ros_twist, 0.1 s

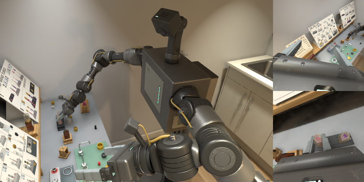R 640 -382 71, 74 11 -66, 7 -99 -9, 23. L 453 410 558, 77 -49 -42, -63 -69 -36, 110. Base. Camera 464 736 978, -27 -79 -55, -95 30 3

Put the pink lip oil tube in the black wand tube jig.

right_twist: {linear: {x: 0.010, y: -0.011, z: -0.012}, angular: {x: 0.00, y: 0.00, z: 0.00}}
right_gripper: {position: 0.000}
left_twist: {linear: {x: 0.000, y: 0.000, z: 0.000}, angular: {x: 0.00, y: 0.00, z: 0.00}}
left_gripper: {position: 0.110}
cmd_vel: {linear: {x: 0.000, y: 0.000}, angular: {z: 0.00}}
